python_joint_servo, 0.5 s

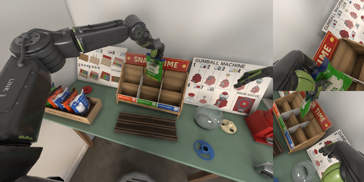R joints 111 85 -77 120 -77 81 -168, 377 -323 337, 0 1 -100, 89 46 0, 96, tips 15 -12 123, 21 106 124, 4 106 125, -13 107 122, -28 104 102. L joints 106 21 -95 76 90 -49 13, 614 -12 298, 17 -6 -98, -70 70 -16, 4, tips 18 -36 125, 22 -55 126, 5 -54 124, -13 -57 121, -27 -62 109. Torso joints 460. Base. Head 9 45. Camera 103 11 582, 70 11 -71, 16 -99 0
right.servo_j([1.934, 1.490, -1.341, 2.092, -1.346, 1.419, -2.939])
right.gripper.move(0.096)
right.move_thumb(0.015, -0.012, 0.123)
right.move_index(0.021, 0.106, 0.124)
right.move_middle(0.004, 0.106, 0.125)
right.move_ring(-0.013, 0.107, 0.122)
right.move_little(-0.028, 0.104, 0.102)
left.servo_j([1.847, 0.363, -1.664, 1.322, 1.579, -0.858, 0.233])
left.gripper.move(0.004)
left.move_thumb(0.018, -0.036, 0.125)
left.move_index(0.022, -0.055, 0.126)
left.move_middle(0.005, -0.054, 0.124)
left.move_ring(-0.013, -0.057, 0.121)
left.move_little(-0.027, -0.062, 0.109)
torso.move(0.460)
base.move(0.000, 0.000, 0.000)
head.move(0.158, 0.787)

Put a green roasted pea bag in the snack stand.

right.servo_j([1.935, 1.491, -1.341, 2.093, -1.345, 1.420, -2.939])
left.servo_j([1.788, 0.354, -1.695, 1.305, 1.501, -0.806, 0.275])
left.gripper.move(0.000)
left.move_thumb(0.017, -0.040, 0.124)
left.move_index(0.021, -0.052, 0.124)
left.move_middle(0.005, -0.052, 0.123)
